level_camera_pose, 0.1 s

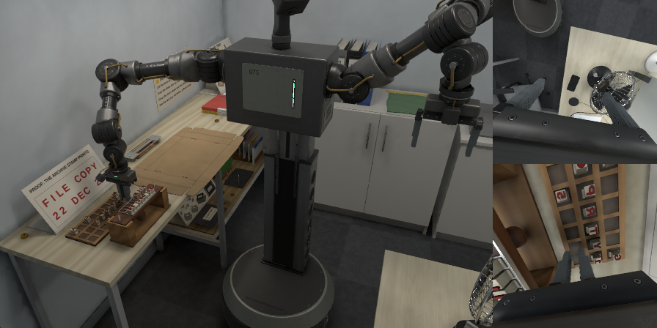R -492 915 1262, 0 100 -1, -93 0 37, 15. L 464 475 845, 0 100 0, 91 0 -41, 110. Base. Camera 976, -1 52 85, 100 2 0
R377729566500600499407500537015 L616619461500600500591500459110 B500500500

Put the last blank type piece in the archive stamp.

R378716564500600500407500537008
